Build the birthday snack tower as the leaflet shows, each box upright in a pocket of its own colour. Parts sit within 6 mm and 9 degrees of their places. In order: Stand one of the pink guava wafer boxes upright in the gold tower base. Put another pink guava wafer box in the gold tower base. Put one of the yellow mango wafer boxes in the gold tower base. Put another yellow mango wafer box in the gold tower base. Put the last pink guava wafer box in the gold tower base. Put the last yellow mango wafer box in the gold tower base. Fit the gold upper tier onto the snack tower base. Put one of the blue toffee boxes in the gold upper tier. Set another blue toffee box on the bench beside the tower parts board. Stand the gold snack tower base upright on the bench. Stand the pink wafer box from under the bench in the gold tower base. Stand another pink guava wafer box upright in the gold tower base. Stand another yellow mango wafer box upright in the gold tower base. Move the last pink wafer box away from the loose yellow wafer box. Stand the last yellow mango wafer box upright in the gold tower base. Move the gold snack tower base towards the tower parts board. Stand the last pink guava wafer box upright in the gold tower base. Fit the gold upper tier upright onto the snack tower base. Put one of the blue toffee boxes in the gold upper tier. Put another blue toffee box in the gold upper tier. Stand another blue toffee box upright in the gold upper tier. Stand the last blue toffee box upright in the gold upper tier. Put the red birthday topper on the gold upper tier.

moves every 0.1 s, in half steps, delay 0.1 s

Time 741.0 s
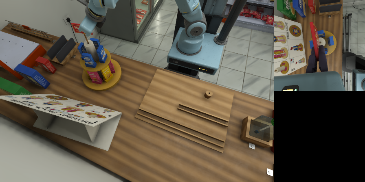C561 R437609384440579513524501597006e521569439

R500526500
R500520500
R500510500
hold
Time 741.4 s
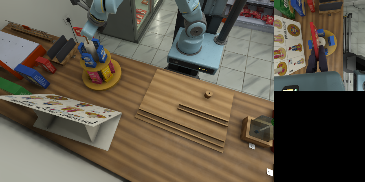C561 R437613384440579514524501597006e520569440

R500502500
hold
hold
R500500500500500500510
hold
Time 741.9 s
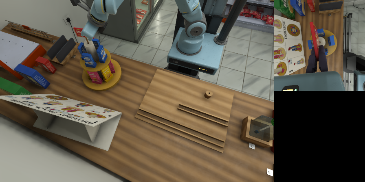C561 R437614384440579513524501597006e520569440

hold
hold
hold
hold
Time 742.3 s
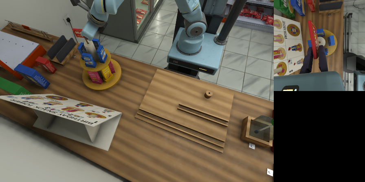C561 R437614384440579513524501597016e520569440

hold
hold
R507488501
R514474502
